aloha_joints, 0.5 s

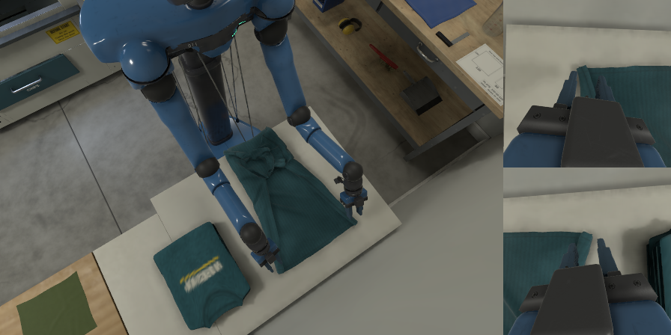R joints -2 33 74 5 -67 -8, 762 -172 79, 63 11 -77, 16 -99 0, 36. L joints 3 34 72 9 -67 -14, 767 224 79, 63 -11 -77, -17 -99 0, 36. Torso joints 638. Base. Camera 680 -230 1243, -26 16 -95, 52 85 0
[0.060, 0.586, 1.257, 0.161, -1.163, -0.242, 0.38, -0.037, 0.570, 1.286, 0.089, -1.165, -0.132, 0.39, 0.638, 0.000, 0.000, 0.000]

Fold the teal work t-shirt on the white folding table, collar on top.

[0.022, 0.666, 0.996, 0.036, -0.966, -0.053, 0.46, -0.101, 0.660, 1.003, -0.100, -0.976, 0.149, 0.51, 0.638, 0.000, 0.000, 0.000]
